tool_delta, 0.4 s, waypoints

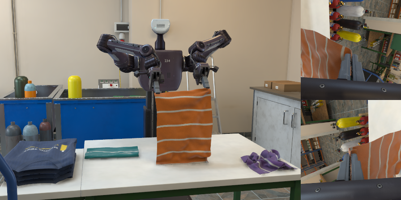R 35 204 1503, 12 60 -79, -9 80 60, 2. L 276 182 1539, 12 60 -79, 9 -80 -59, 2. Base. Camera 1349, 0 16 99, 100 0 0

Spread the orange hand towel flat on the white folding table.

R500562471494501500498 L501438471507500499498 B500500500
